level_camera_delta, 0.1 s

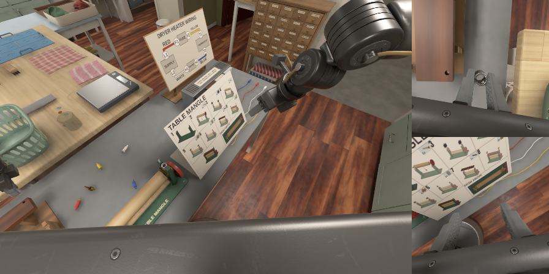R 182 383 372, -23 91 36, 85 0 53, 64. L -702 587 160, -24 95 -21, -68 -1 73, 19. Base. Camera 690, 0 83 56, 100 0 0

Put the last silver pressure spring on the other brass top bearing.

R500500500 L517474491499500500481 B500500500
